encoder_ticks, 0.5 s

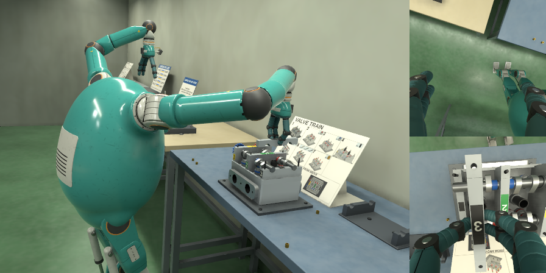R joints 81 90 -54 98 104 -102 -46, 422 -407 1100, 1 0 -100, 25 97 0, 13, tips 0 -15 144, 12 14 146, -12 15 146. L joints 146 99 -107 95 -62 115 -65, 337 429 1255, 0 0 -100, 0 -100 0, 126, tips 0 75 145, 12 -74 147, -12 -74 147. Torso joints 484. Base. Camera -558 -1203 1400, 61 76 -24, 79 -61 7
2969,3076,1430,3165,3226,889,1528,13,0,-15,144,12,14,146,-12,15,146,3713,3180,835,3124,1340,3356,1308,126,0,75,145,12,-74,147,-12,-74,147,484,0,0,2048

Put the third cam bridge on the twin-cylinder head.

2902,3127,1422,3160,3217,945,1453,1,0,-1,139,12,3,142,-12,3,141,3713,3180,835,3124,1340,3356,1308,126,0,75,145,12,-74,147,-12,-74,147,484,0,0,2048
